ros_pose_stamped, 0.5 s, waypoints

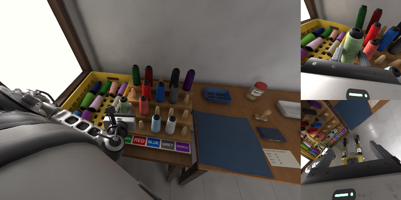R 396 -73 571, 0 0 -100, 0 -100 0, 110. L 313 321 174, 79 55 -27, 55 -83 -7, 42. Base. Head 34 48. Camera 105 44 584, 56 37 -74, 56 -83 0
right_pose: {position: {x: 0.3962, y: -0.0734, z: 0.5710}, orientation: {x: -1.000, y: 0.000, z: 0.000, w: 0.001}}
right_gripper: {position: 0.1100}
left_pose: {position: {x: 0.3132, y: 0.3215, z: 0.1742}, orientation: {x: -0.768, y: -0.211, z: -0.570, w: 0.202}}
left_gripper: {position: 0.0420}
base: {forward: 0.0000, left: 0.0000, turn_left: 0.000}
head: {pan: 0.593, tilt: 0.837}

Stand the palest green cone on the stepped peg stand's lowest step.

right_pose: {position: {x: 0.3961, y: -0.0734, z: 0.5711}, orientation: {x: -1.000, y: 0.000, z: 0.000, w: 0.001}}
left_pose: {position: {x: 0.3057, y: 0.3152, z: 0.1640}, orientation: {x: -0.761, y: -0.238, z: -0.576, w: 0.181}}
left_gripper: {position: 0.0332}
head: {pan: 0.592, tilt: 0.836}
